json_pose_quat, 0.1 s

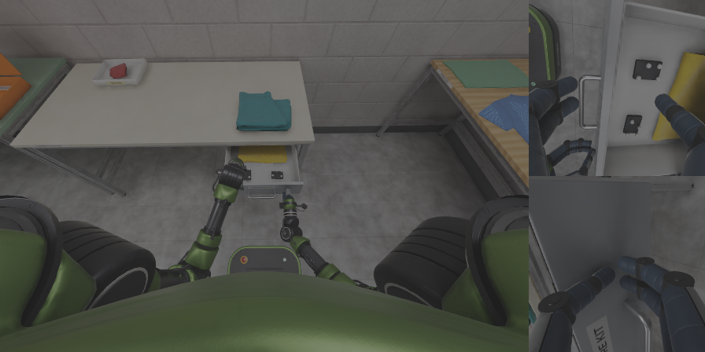R 456 -117 680, 82 0 -58, -58 0 -82, 3, tips 0 -10 146, 12 9 147, -12 10 147. L 480 116 802, 17 1 -99, 98 5 17, 80, tips 0 50 146, 12 -48 146, -12 -47 146. Base. Head 0 62. Camera 95 0 1545, 47 0 -88, 0 -100 0
{"right": {"position": [0.456, -0.117, 0.680], "rotation": [0.326, -0.628, 0.627, -0.326], "gripper": 0.003, "thumb": [0.000, -0.010, 0.146], "index": [0.012, 0.009, 0.147], "middle": [-0.012, 0.010, 0.147]}, "left": {"position": [0.480, 0.116, 0.802], "rotation": [0.058, 0.686, 0.723, 0.060], "gripper": 0.080, "thumb": [0.000, 0.050, 0.146], "index": [0.012, -0.048, 0.146], "middle": [-0.012, -0.047, 0.146]}, "base": [0.000, 0.000, 0.000], "head": [-0.001, 1.083]}

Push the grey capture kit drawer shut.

{"right": {"position": [0.483, -0.117, 0.681], "rotation": [0.326, -0.627, 0.627, -0.326], "gripper": 0.007, "thumb": [0.000, -0.015, 0.147], "middle": [-0.012, 0.009, 0.146]}, "left": {"position": [0.479, 0.116, 0.802], "gripper": 0.081, "thumb": [0.000, 0.050, 0.145]}, "head": [-0.002, 1.083]}
